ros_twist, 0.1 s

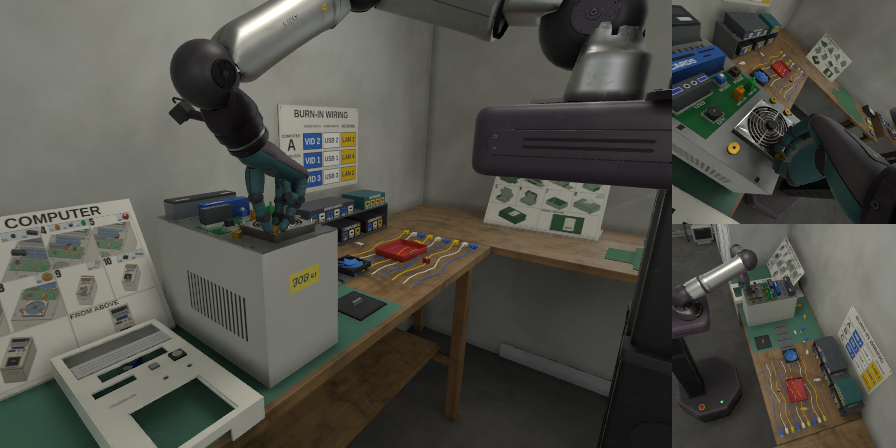R 409 253 271, 0 0 -100, 8 -100 0, 7, tips 16 34 124, 23 57 125, 6 57 125, -10 40 58, -21 40 53. Base. Camera -26 614 422, 63 -73 -26, -76 -65 0

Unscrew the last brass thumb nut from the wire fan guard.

twist: {linear: {x: 0.000, y: 0.000, z: 0.000}, angular: {x: -0.02, y: 0.00, z: 2.14}}
gripper: {position: 0.000}
thumb: {thumb_x: 0.000, thumb_y: 0.000, thumb_z: 0.000}
index: {index_x: 0.000, index_y: 0.000, index_z: 0.000}
middle: {middle_x: 0.000, middle_y: 0.000, middle_z: 0.000}
ring: {ring_x: 0.000, ring_y: 0.000, ring_z: 0.000}
little: {little_x: 0.000, little_y: 0.000, little_z: 0.000}
cmd_vel: {linear: {x: 0.000, y: 0.000}, angular: {z: 0.00}}
